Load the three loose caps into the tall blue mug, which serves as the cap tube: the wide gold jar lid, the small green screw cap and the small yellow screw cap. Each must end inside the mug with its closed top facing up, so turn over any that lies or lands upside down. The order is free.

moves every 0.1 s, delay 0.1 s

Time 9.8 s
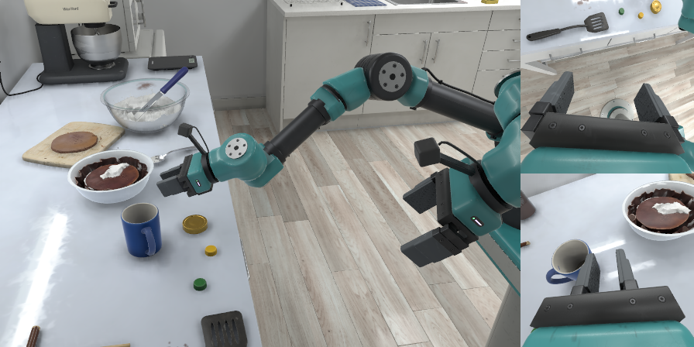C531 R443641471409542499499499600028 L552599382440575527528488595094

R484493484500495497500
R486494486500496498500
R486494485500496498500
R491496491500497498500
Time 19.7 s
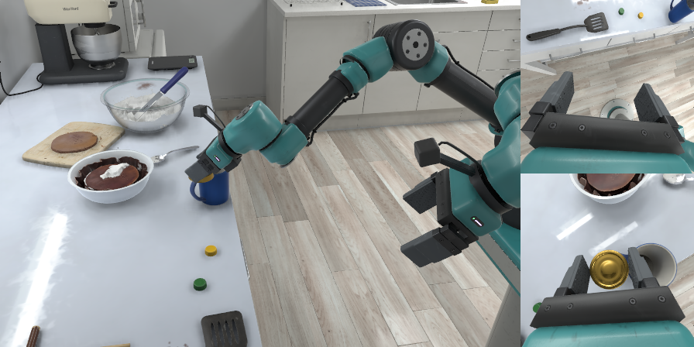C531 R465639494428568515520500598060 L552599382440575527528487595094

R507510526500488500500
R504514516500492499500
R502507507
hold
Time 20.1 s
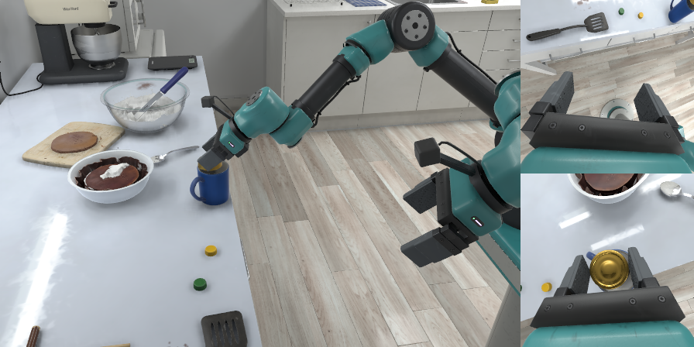C531 R468642504427569503504500600060 L552599382440575527528487595094

hold
R502504503
R504507505
R503505504
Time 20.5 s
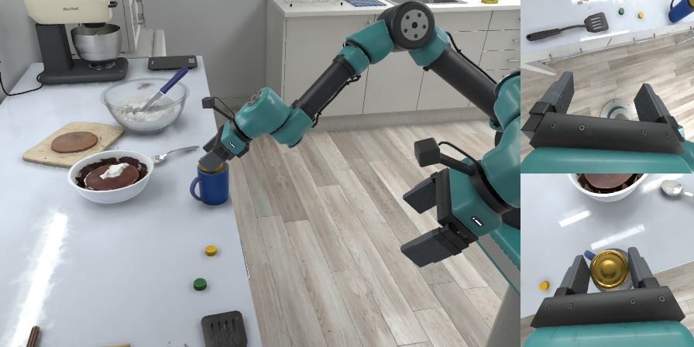C531 R469643505427569503504500600060 L552599382440575527528487595094

hold
R500501500
hold
R500500500500500500512
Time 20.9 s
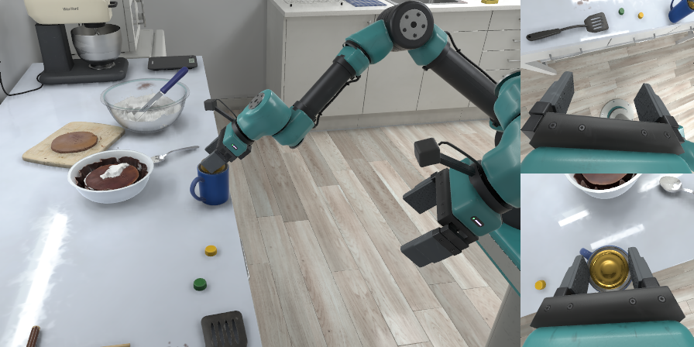C531 R470644505427569503504500600060 L552599382440575527528487595094

hold
hold
hold
hold
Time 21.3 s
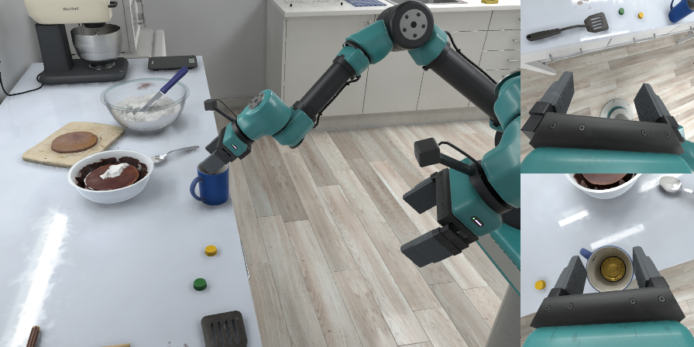C531 R470644505427569503504500600072 L552599382440575527528487595094

hold
R501495489500499496474
R503491477500498492500
R506497468501497489500
R507507466501496487500
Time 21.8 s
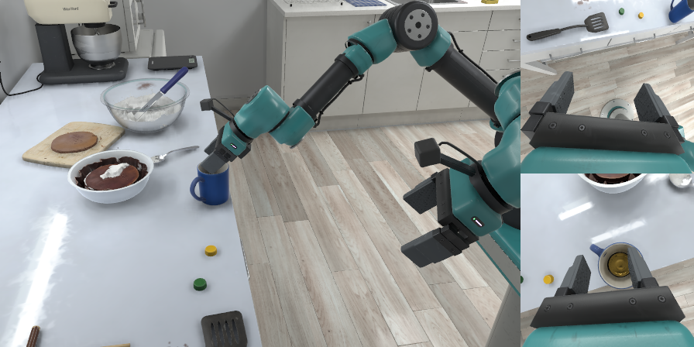C531 R471642497435576502502499600050 L552599382440575527528488595094

R508512461501495485500
R508514457502495483500
R509516454502495482500
R510516454501495483500
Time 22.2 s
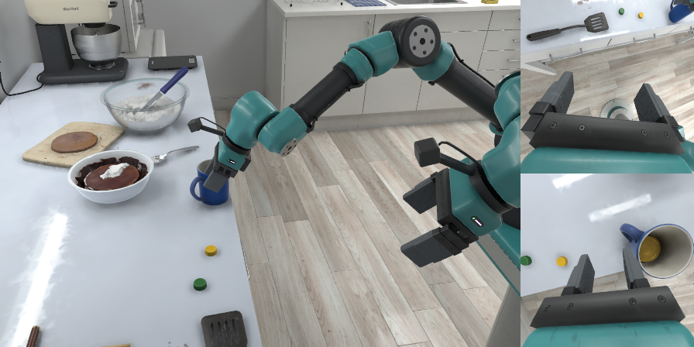C531 R474648479455589499494498600046 L552599382440575527528488595094

R509515456501495483500
R509515458501495482500
R508515463501495484500
R507515468501496487500
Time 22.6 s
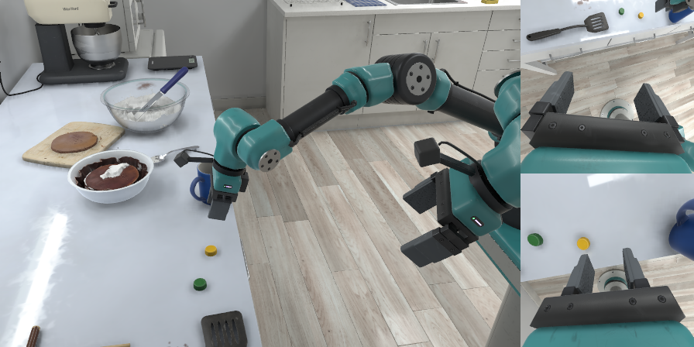C531 R478655460479598498485499599046 L552599382440575527528488595094

R505515474501498490500
R505513477501498493500
R503508487500499496500
R500502497500500499500
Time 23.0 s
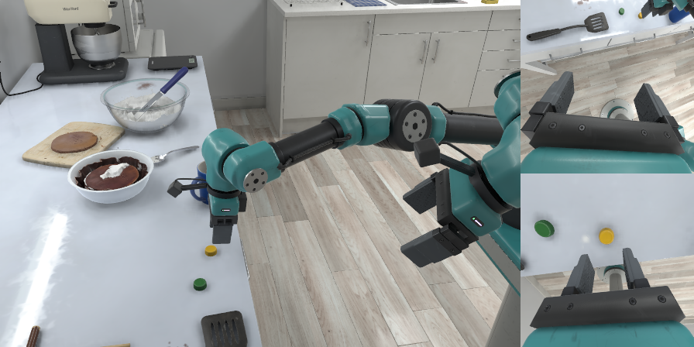C531 R480660451490600498482500598046 L552599382440575527528488595094

R499500501
hold
hold
R498511501
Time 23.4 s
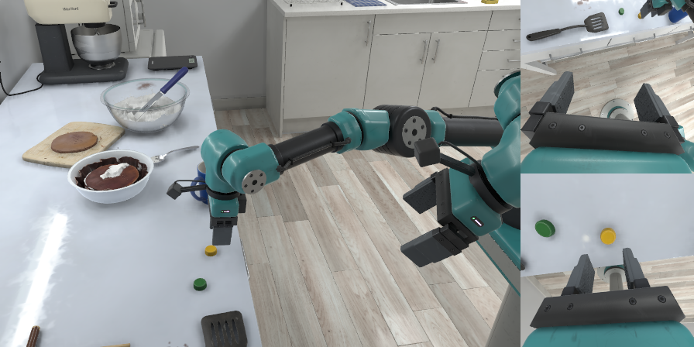C531 R480660451490600498482500598046 L552599382440575527528488595094

R496522502500500499500
R497522502
R499515501
R499511500
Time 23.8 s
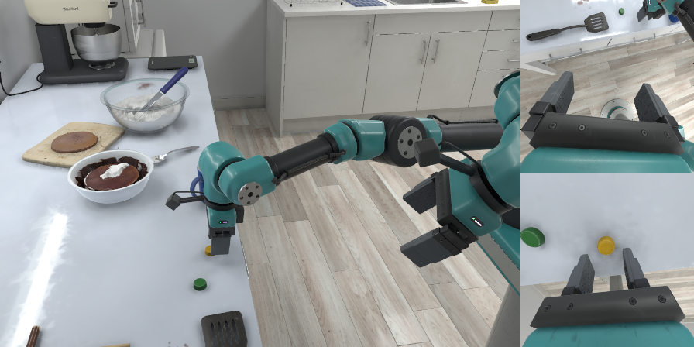C531 R479668452491600498482500598046 L552599382440575527528488595094

R499512500
R500507500
hold
hold
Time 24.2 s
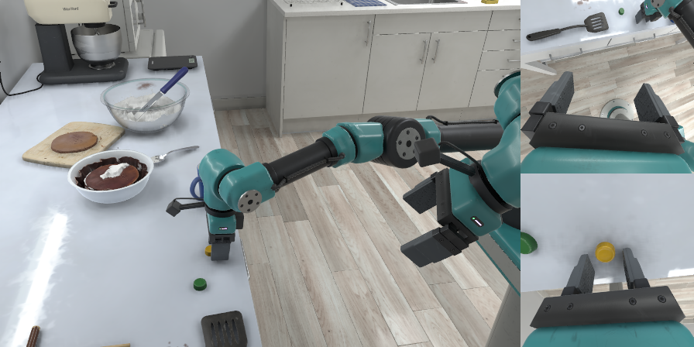C531 R478671452491600498482500598046 L552599382440575527528488595094

hold
R500500500500500500477
hold
hold
hold
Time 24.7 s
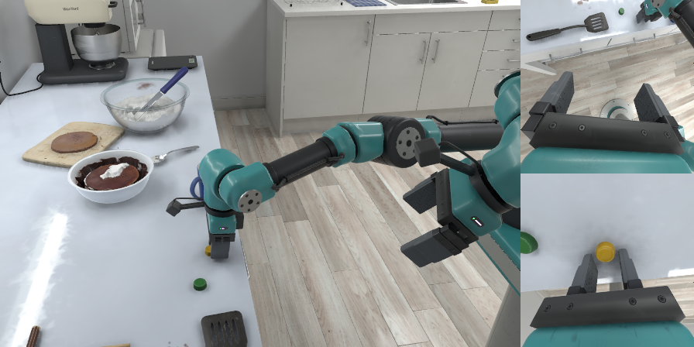C531 R478671452491600498482500598027 L552599382440575527528487595094

hold
hold
R500498501
R499485506500501500500
R498471514500502499500
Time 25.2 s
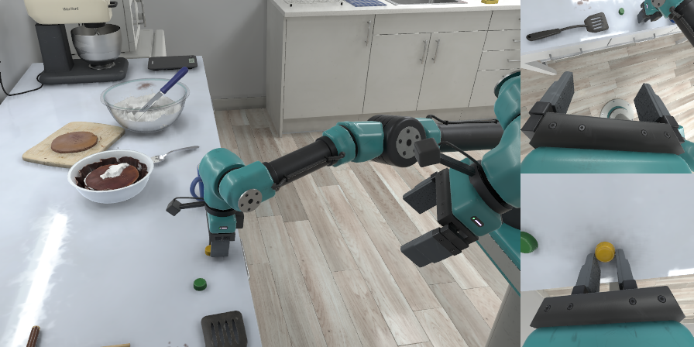C531 R478669453491600498483500599027 L552599382440575527528487595094

R497467528500504499500
R496472539500506499500
R495475544500507499500
R495475544500507499500
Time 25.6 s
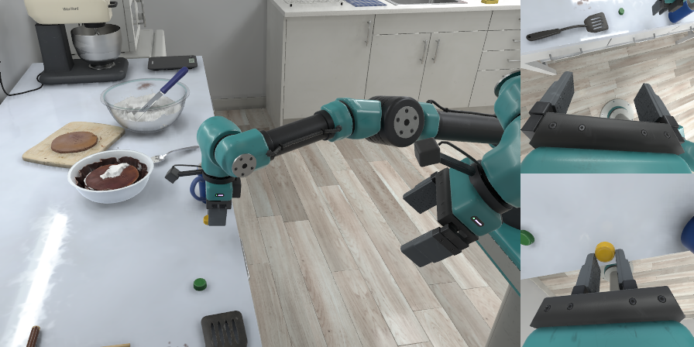C531 R477656468492600499491500600027 L552599382440575527528487595094

R495475544500507499500
R495475544500507499500
R495477544500507499500
R495480546500507499500
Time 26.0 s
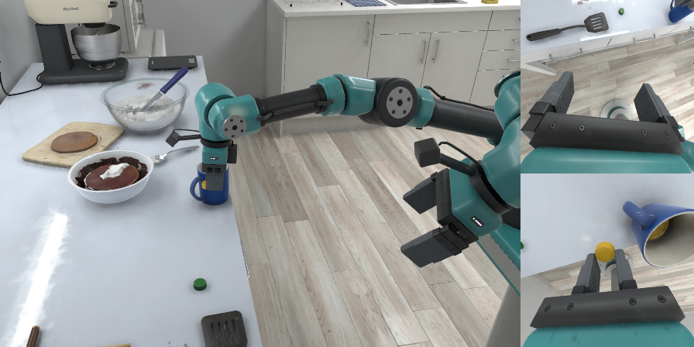C531 R474645488494600499502501600027 L552599382440575527528487595094

R495494545500507499500
R495504542500506499500
R497505526
R499502509500501500500
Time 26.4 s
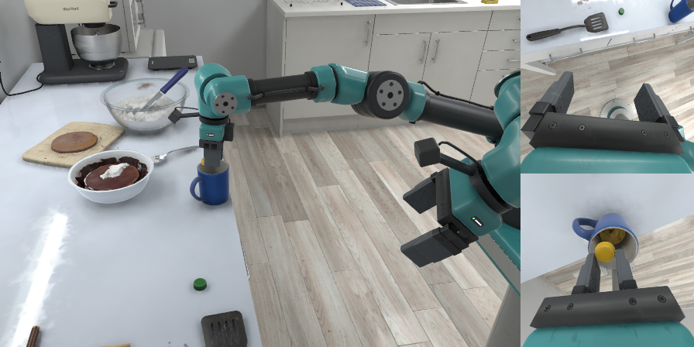C531 R473644505495600499510501600027 L552599382440575527528487595094

hold
hold
R499511499500500499500
R498522500500500498500
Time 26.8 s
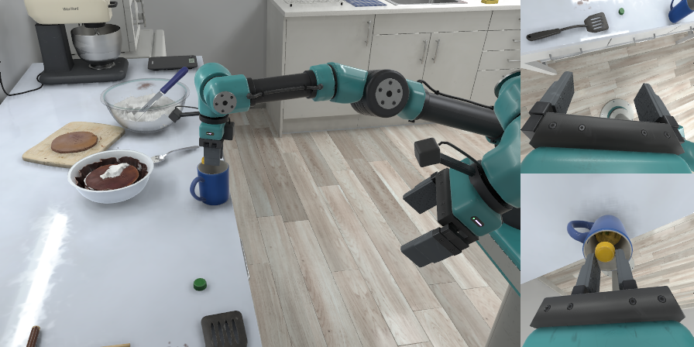C531 R473645505495600499510501599027 L552599382440575527528487595094

R498528500500500498500
R499526500500500498500
R500529500500500498500
R500529500501500498500
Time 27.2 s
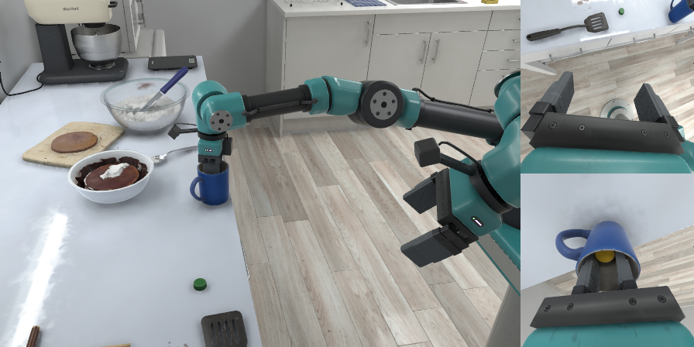C531 R472657505498600499510501599027 L552599382440575527528487595094

R502521501
R503521501502500496500
hold
hold
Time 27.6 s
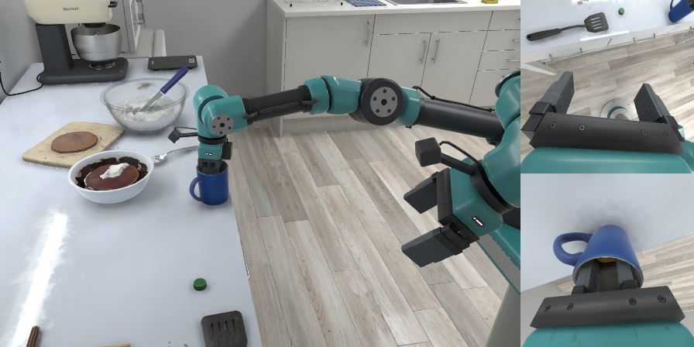C531 R471657504496600497510503599027 L552599382440575527528488595094

R504520502503501495510
R504520502503501495504
hold
hold
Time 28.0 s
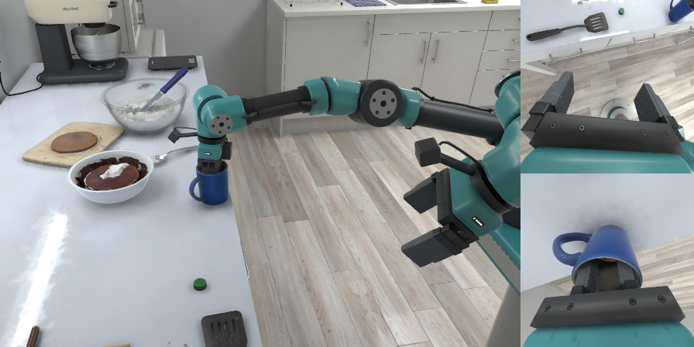C531 R471658504496600497510504599029 L552599382440575527528488595094

R504520502504500496500
hold
hold
R503520502504500495493
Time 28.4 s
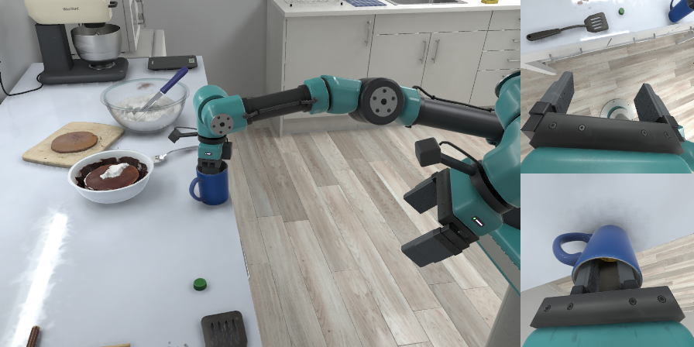C531 R471658504496600497510504599029 L552599382440575527528488595094

hold
hold
R503510501
R502495500
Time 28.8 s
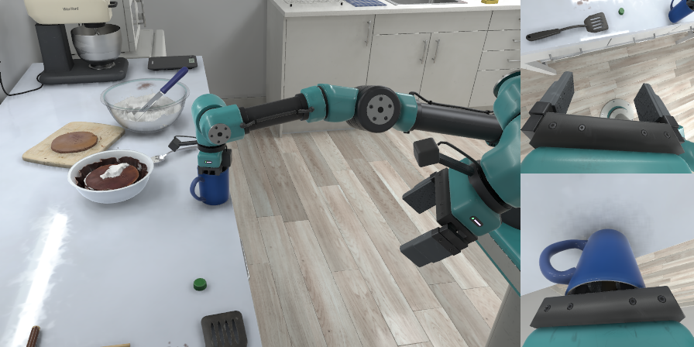C531 R472663505500600499510501599022 L552599382440575527528488595094

R501479500501500501500 L500500500
R500462499500500503500
R500456495500500504500
R500463487500500505500
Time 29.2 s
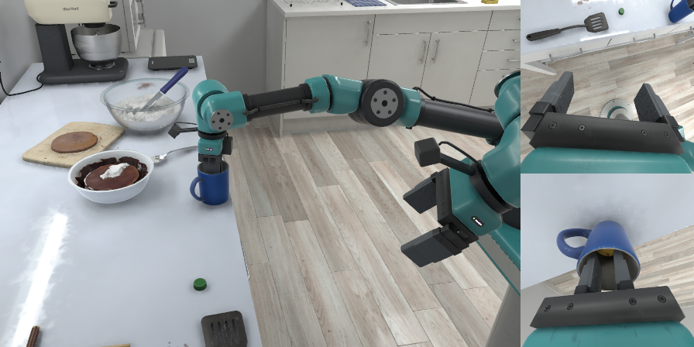C531 R472650504496600500510501600022 L552599382440575527528487595094

R501480472500499507500
R501501458500497508500
R502510451500497508500
R502511451500497508500
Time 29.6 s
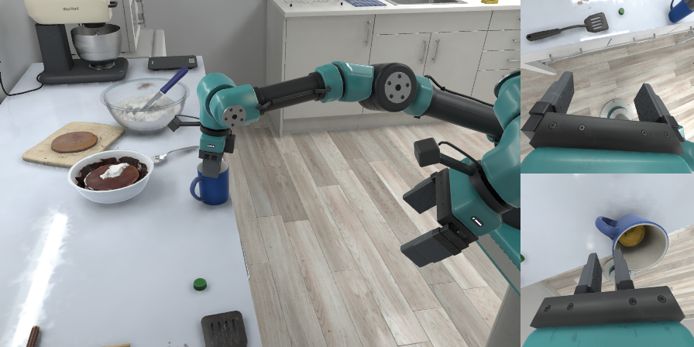C531 R472647488485599500507501600022 L552599382440575527528488595094

R502511450500497509500
R501510451500497509500
R502510451500497508500
R502511451500497508500
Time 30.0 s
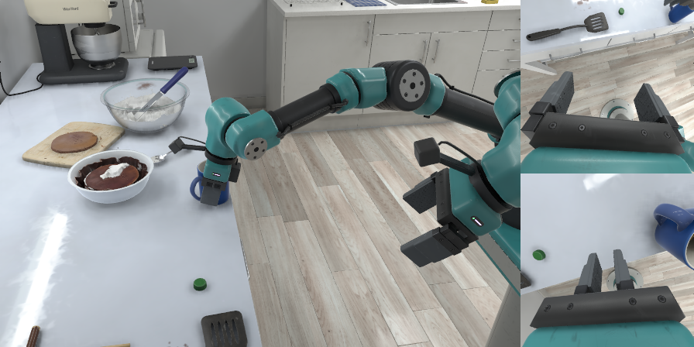C531 R473651466472596499502502600022 L552599382440575527528488595094

R502510449500497509500
R502509450500497509500
R502508451500497509500
R502507450500497509500
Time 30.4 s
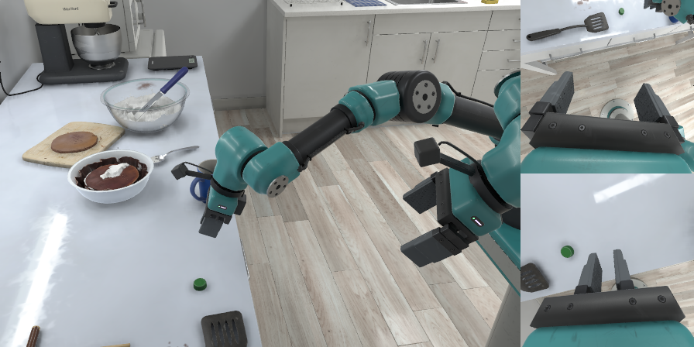C531 R474655444460592498497501600022 L552599382440575527528488595094

R502506449500497509500
R502505453500498508500
R501504471500499505500
R500501491
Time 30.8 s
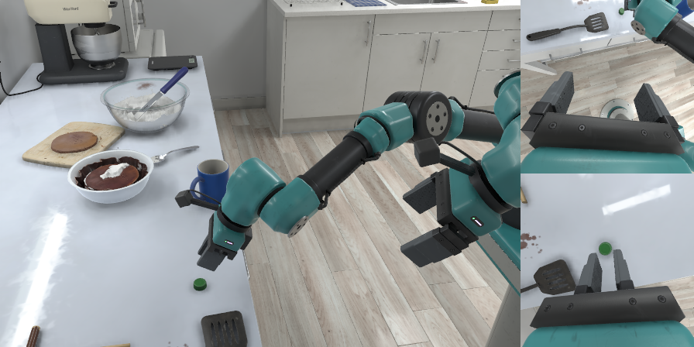C531 R475658425451587497494500600022 L552599382440575527528488595094

hold
hold
R490509500500500500524
R482518500
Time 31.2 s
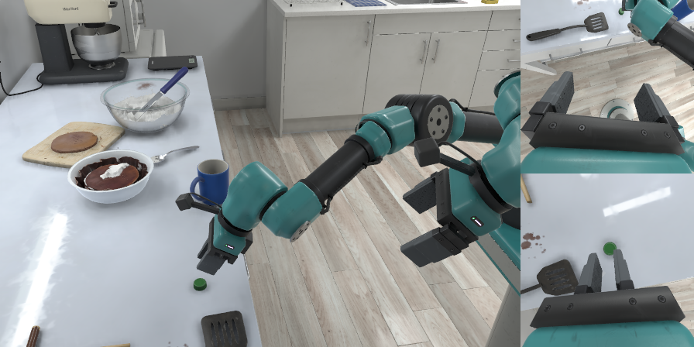C531 R473658425450587497494500600022 L552599382440575527528488595094

R485522500
R491517501
R496516501
R498514500
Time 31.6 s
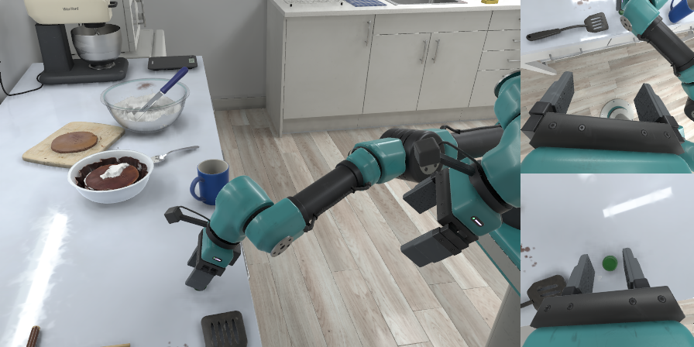C531 R468667425450587497494500600046 L552599382440575527528488595094

R500508500
hold
hold
hold
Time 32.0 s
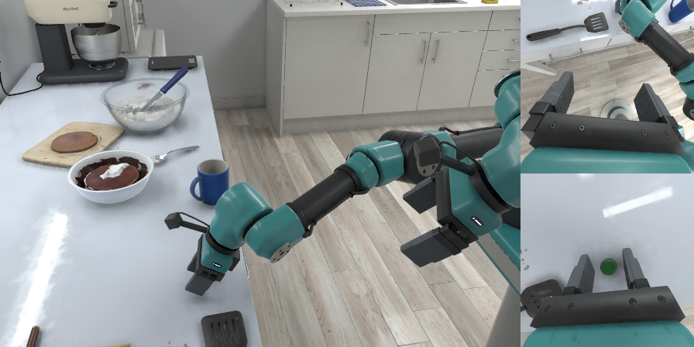C531 R468669425450587497494500600046 L552599382440575527528488595094

R500500499500499500477
hold
R500500500
hold
hold
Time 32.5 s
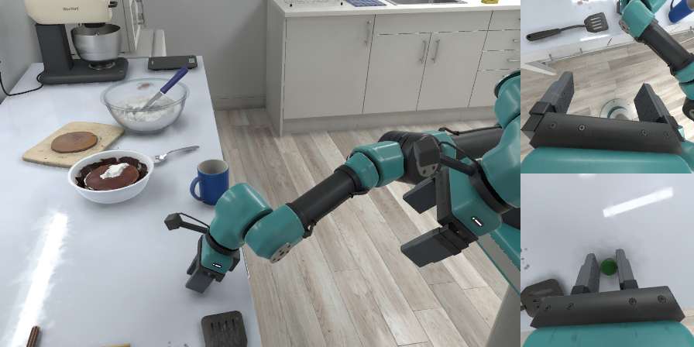C531 R468669425450587496493500600027 L552599382440575527528487595094

hold
R500498501
R500485508500501499500
R501473517500502497500
R501472531500502495500
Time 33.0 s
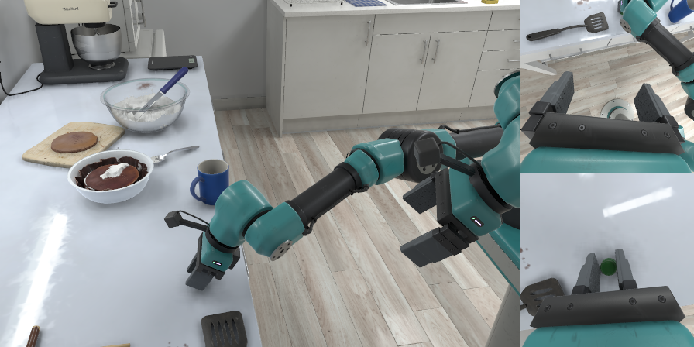C531 R468665428451587497494500600026 L552599382440575527528487595094

R501479542500503493500
R502482549499503492500
R502484548499503491500
R502482548500504491500
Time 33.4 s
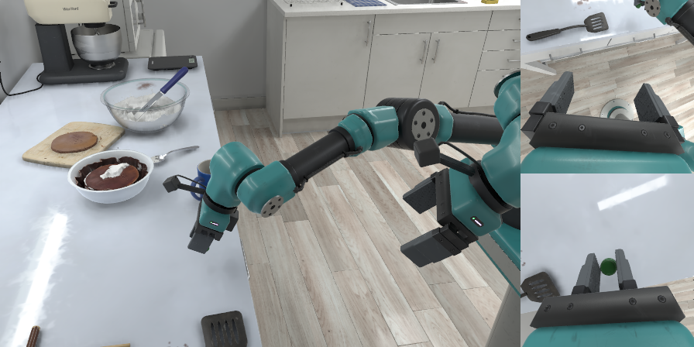C531 R469655446460592498499502600026 L552599382440575527528487595094

R502484547500504492500
R502483548499503492500
R502484548499503492500
R502485549500503492500
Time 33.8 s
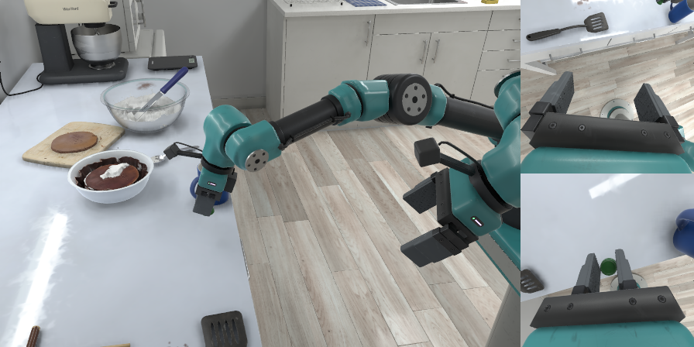C531 R470648467472596499504503600026 L552599382440575527528487595094

R502488548500503492500
R502492549500504492500
R502494551500504491500
R502497550500503491500
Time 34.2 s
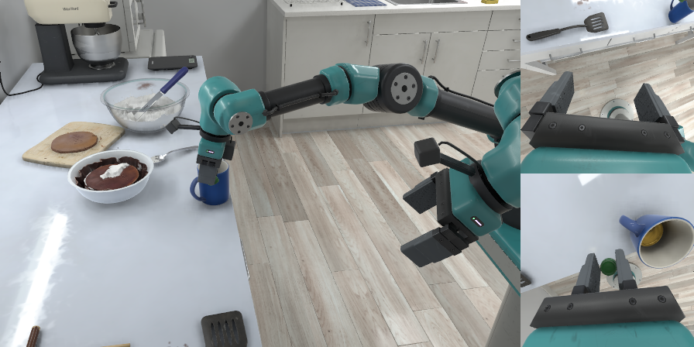C531 R471643489484599499510502600026 L552599382440575527528487595094

R502499548500503492500
R501499529499502495500
R500501509500501498500
hold
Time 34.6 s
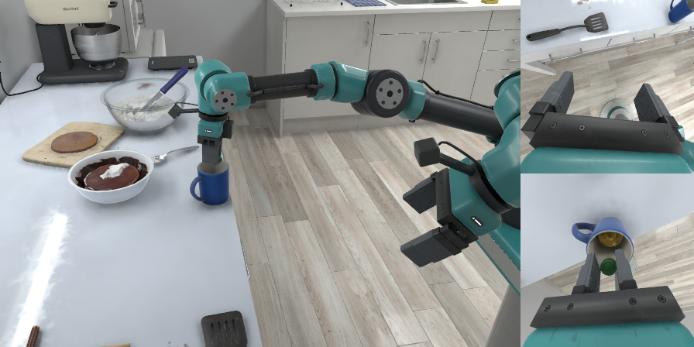C531 R472642505493600499513502599026 L552599382440575527528487595094

hold
R500505500500508500500 L500500500
R500510500499516499500
R500512500499519498500
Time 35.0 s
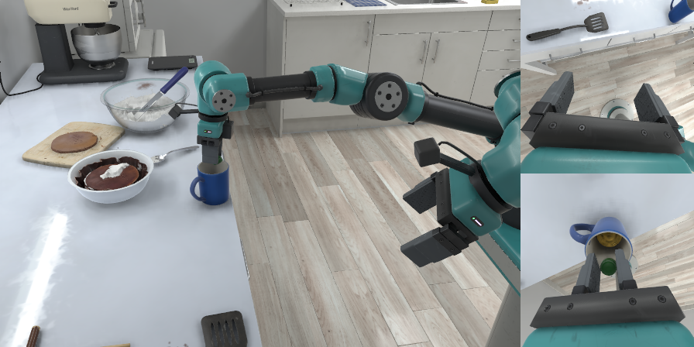C531 R472644505494600500522502598026 L552599382440575527528488595094

R501513500499519498500
R501513500499519499500
R500513500499518499500
R500518500500512498500
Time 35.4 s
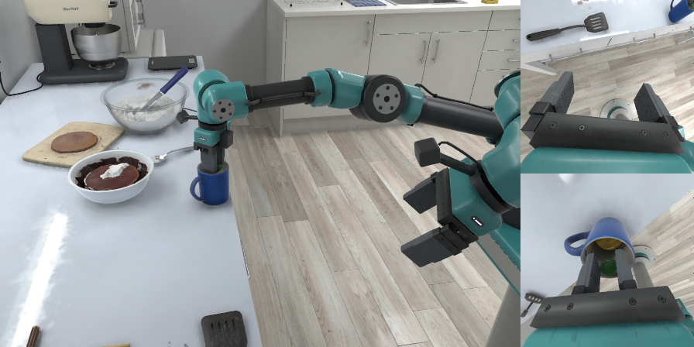C531 R472649505496600500549502587026 L552599382440575527528487595094

R501524500500505498500
R501526500500501498500
R500524500500500498500
R500515499
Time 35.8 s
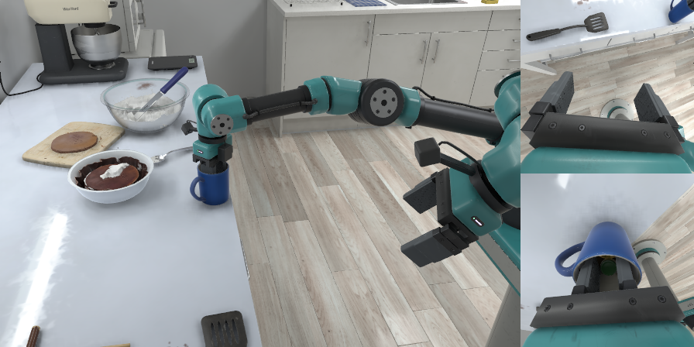C531 R472660505499600500556501583026 L552599382440575527528487595094

R500505500
hold
hold
R500500500500500500510
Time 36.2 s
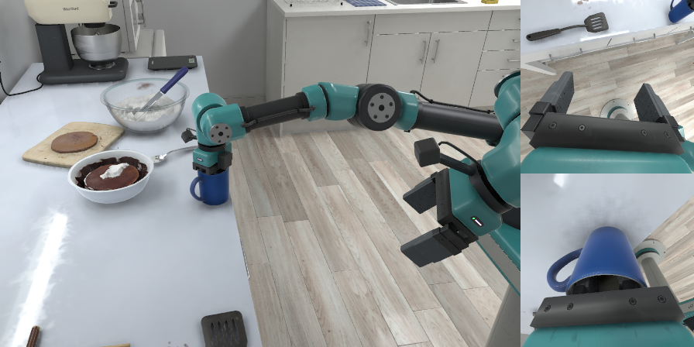C531 R472662505500600500555500583026 L552599382440575527528488595094

R500500500500500500504
hold
hold
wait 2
R500500500500500500490
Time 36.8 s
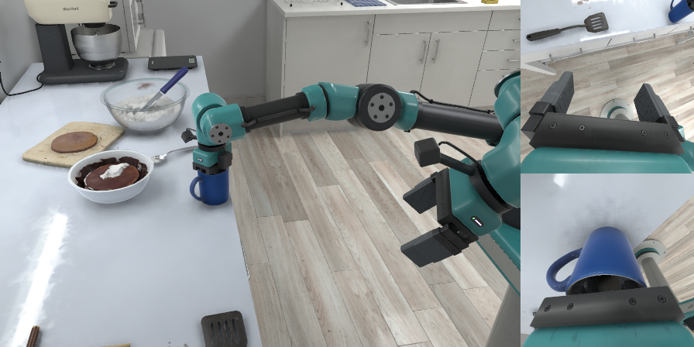C531 R472662505500600500555500583030 L552599382440575527528488595094

R500500500500500500490
hold
hold
R500489500
R500471500500500502500
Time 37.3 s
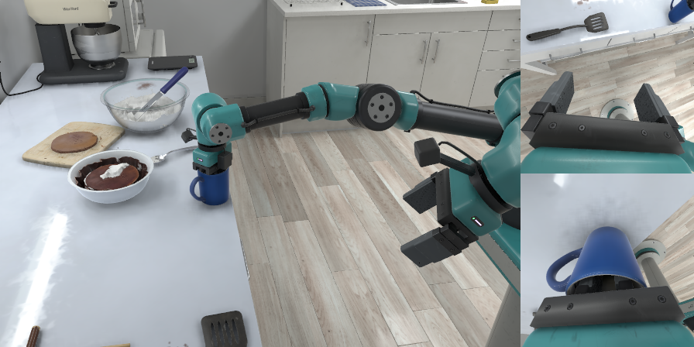C531 R472662505500600500555500583020 L552599382440575527528488595094

R500458499500500505500
R502456498500500506503
R502465497501498507500
R503480497503495510500
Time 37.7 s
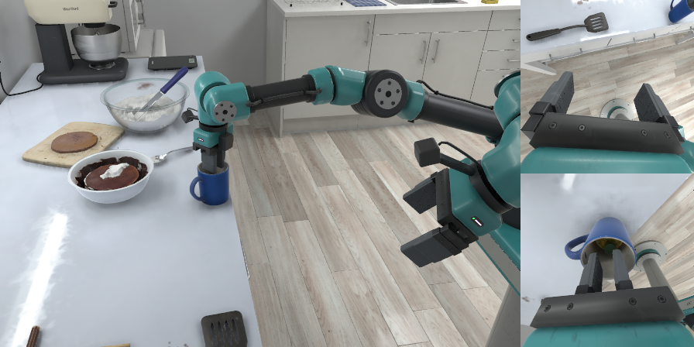C531 R473645504492600500555504583023 L552599382440575527528487595094

R504490496505493512500
R506492495506492513500
R507492494506492514500
R508491494505492515500
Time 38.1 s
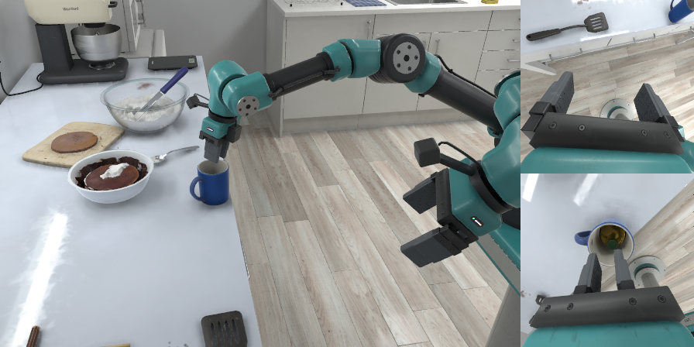C531 R475640502474596506545506589023 L552599382440575527528487595094

R507493494505492513500
R504496496
hold
hold
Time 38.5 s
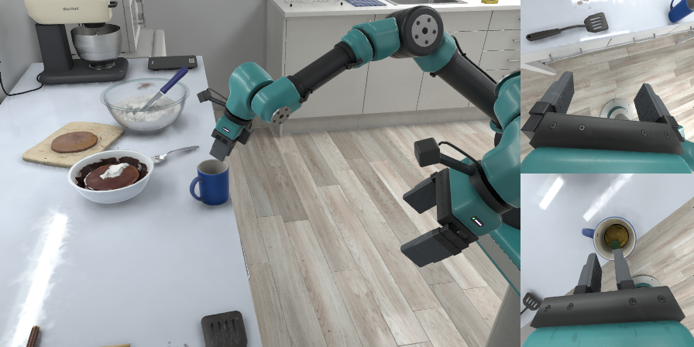C531 R477637500460591508536507593023 L552599382440575527528487595094

hold
R498509503502497506540
R497515505504494512540
R497514505504493513540
R497508503503493513540
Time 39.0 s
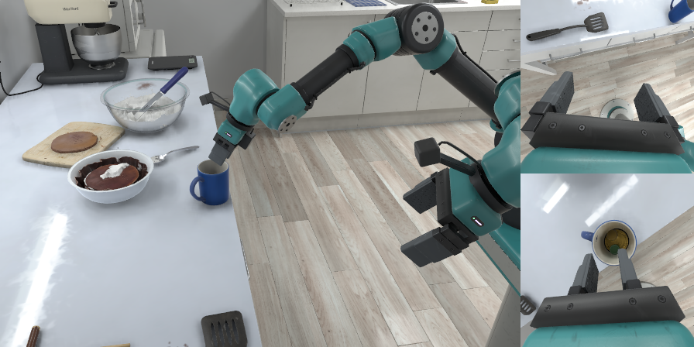C531 R476641502450586509530507595042 L552599382440575527528487595094

R497505503504493513540
R497503503504493514538
R497503502504493513500
R498502503503493512500
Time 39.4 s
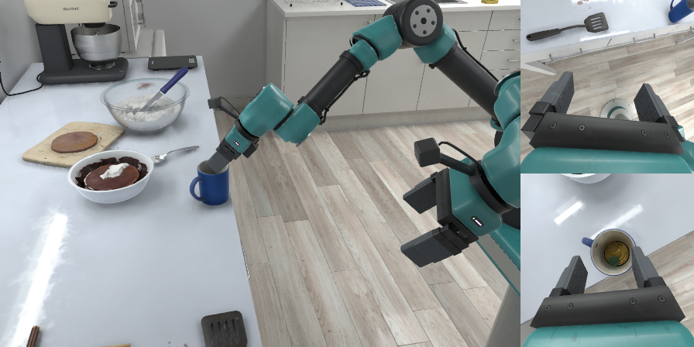C531 R475643503433574508518506598078 L552599382440575527528487595094

R497502503503493513500
R497503503504494513500
R497504501504494513500
R496504502504493513500
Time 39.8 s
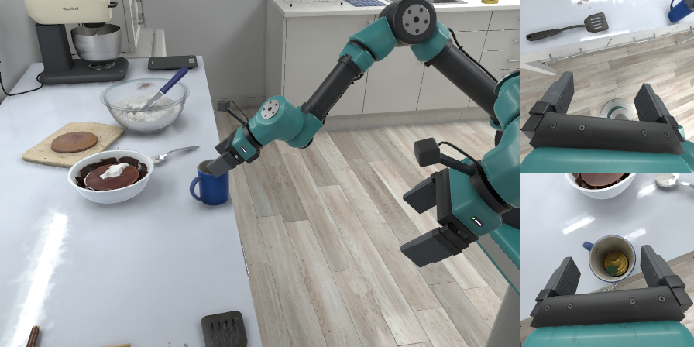C531 R474645504420560505508503600094 L552599382440575527528487595094

R496510502502494509500
R495518502501497504500
R493523502
R493524501
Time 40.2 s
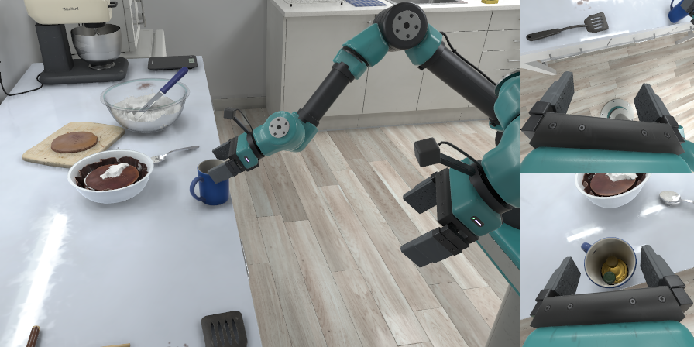C531 R472651505414550501502500600094 L552599382440575527528487595094

R496516500
hold
hold
hold
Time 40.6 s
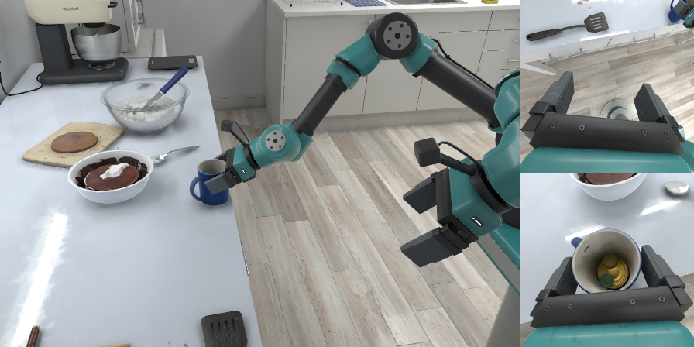C531 R471656505414550501501500600094 L552599382440575527528488595094

R500500500500500500460
R500500500500500500460
R500500500500500500460
R500500500500500500460
R500500500500500500490
